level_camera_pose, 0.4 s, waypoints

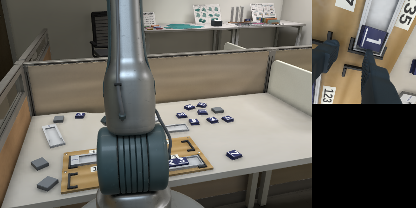R -94 500 824, -2 100 9, -25 -9 96, 44. Base. Camera 532, 0 38 93, 100 0 0
R476625456498600509475491596044 B500500500

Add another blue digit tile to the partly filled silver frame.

R466625453498600509474491596044
